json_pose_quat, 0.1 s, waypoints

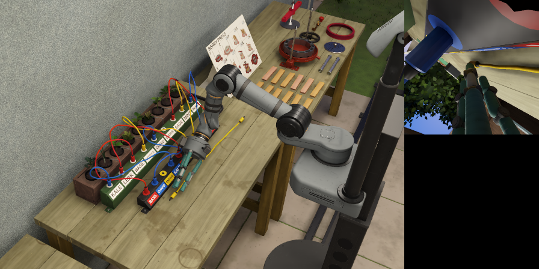R 543 300 39, -4 88 -47, 2 -47 -88, 26. Base. Camera -121 1398 1417, 35 -67 -66, -87 -49 3
{"arm": {"position": [0.543, 0.300, 0.039], "rotation": [0.516, -0.856, -0.018, 0.010], "gripper": 0.026}, "base": [0.000, 0.000, 0.000]}

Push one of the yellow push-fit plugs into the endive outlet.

{"arm": {"position": [0.546, 0.316, 0.026], "rotation": [0.524, -0.851, -0.011, 0.006]}}
